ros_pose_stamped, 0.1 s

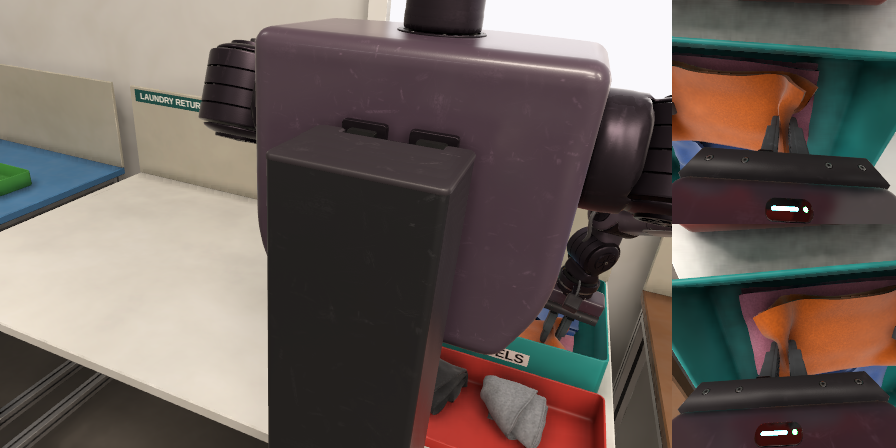R 488 -192 869, 5 13 -99, -1 99 13, 12. L 488 -1 869, 5 -13 -99, 1 99 -13, 12. Base. Camera -450 -121 1498, 83 35 -44, 41 -91 5
right_pose: {position: {x: 0.4883, y: -0.1920, z: 0.8689}, orientation: {x: -0.003, y: 0.998, z: 0.064, w: 0.024}}
right_gripper: {position: 0.0116}
left_pose: {position: {x: 0.4883, y: -0.0014, z: 0.8693}, orientation: {x: 0.003, y: 0.998, z: -0.065, w: 0.026}}
left_gripper: {position: 0.0118}
base: {forward: 0.0000, left: 0.0000, turn_left: 0.000}

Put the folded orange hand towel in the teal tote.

right_pose: {position: {x: 0.4889, y: -0.1985, z: 0.8694}, orientation: {x: 0.002, y: 0.998, z: 0.053, w: 0.024}}
right_gripper: {position: 0.0516}
left_pose: {position: {x: 0.4897, y: 0.0061, z: 0.8690}, orientation: {x: 0.001, y: 0.998, z: -0.054, w: 0.025}}
left_gripper: {position: 0.0517}
